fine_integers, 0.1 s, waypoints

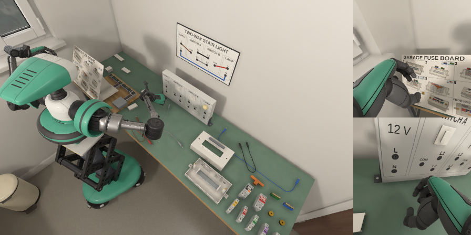R 522 -279 54, 28 24 -93, 65 -76 0, 16, tips 17 24 106, 17 68 108, 6 44 74, -10 40 66, -21 39 59. L 289 406 344, 34 -39 -86, -92 -34 -20, 35, tips 15 -21 124, 24 -72 126, 6 -71 126, -10 -40 66, -21 -39 59. Base. Camera -281 -825 1146, 53 26 -80, 46 -89 2
52150,-27866,5423,-27846,-10230,-5236,1636,1652,2423,10631,1708,6756,10820,646,4361,7427,-983,4033,6616,-2131,3926,5949,28914,40568,34405,23484,-17213,7913,3541,1503,-2140,12412,2365,-7215,12580,621,-7147,12552,-984,-4019,6567,-2139,-3921,5949,0,0,0

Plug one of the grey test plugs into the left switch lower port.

50581,-35546,5244,-29316,-5286,-6771,1204,1703,2670,10589,1737,6442,10717,647,4356,7337,-988,4000,6610,-2144,3931,5951,28932,40578,34440,23460,-17242,7867,3548,1498,-2149,12412,2362,-7219,12578,574,-7112,12550,-988,-3983,6556,-2101,-3916,5957,-53,18,0
